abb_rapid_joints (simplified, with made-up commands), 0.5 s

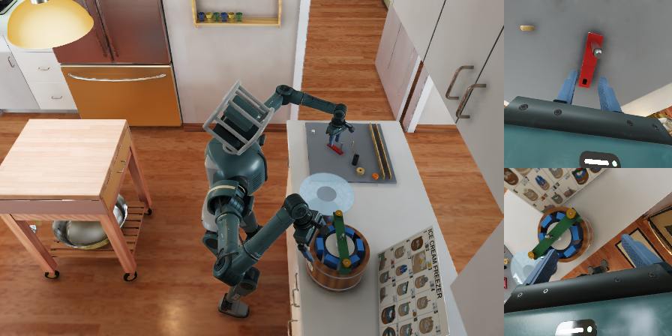R joints 129 77 -85 111 -80 107 -125, 390 -380 372, 42 0 -91, -32 -94 -15, 110. L joints 88 71 -96 80 91 -81 -33, 467 486 59, 0 -1 -100, -68 -74 1, 37. Torso joints 458. Base. Camera 297 -1117 1507, -12 67 -73, 99 17 0
T_ROB_R: MoveAbsJ [129.0,77.4,-84.5,110.5,-80.1,106.8,-124.7], v10, fine, tool0;
T_ROB_R: g_MoveTo 110.0;
T_ROB_L: MoveAbsJ [87.6,70.7,-96.2,80.0,91.1,-81.5,-33.3], v10, fine, tool0;
T_ROB_L: g_MoveTo 36.8;
Set_torso [457.6];
Set_base [0.0,0.0,0.0];

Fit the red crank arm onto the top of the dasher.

T_ROB_R: MoveAbsJ [129.3,77.6,-85.2,110.8,-80.2,106.4,-124.7], v10, fine, tool0;
T_ROB_L: MoveAbsJ [87.9,70.3,-98.4,79.4,91.3,-79.5,-33.2], v20, fine, tool0;
Set_torso [459.7];
